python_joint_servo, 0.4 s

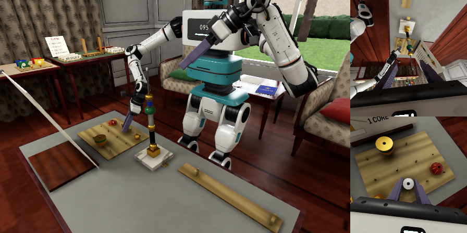R joints 53 44 -93 101 27 -75 -72, 474 -275 25, 40 -27 -88, -56 -83 0, 37. L joints 52 44 -14 116 95 -98 -13, 443 150 451, 25 -68 -69, 94 34 0, 80. Torso joints 363. Camera 966 573 604, -64 -60 -48, -68 73 -1
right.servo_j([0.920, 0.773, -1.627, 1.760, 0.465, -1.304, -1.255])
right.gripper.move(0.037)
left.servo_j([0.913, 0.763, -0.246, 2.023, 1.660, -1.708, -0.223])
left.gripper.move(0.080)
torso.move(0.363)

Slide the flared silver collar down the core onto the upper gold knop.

right.servo_j([0.949, 0.796, -1.610, 1.818, 0.495, -1.349, -1.269])
right.gripper.move(0.000)
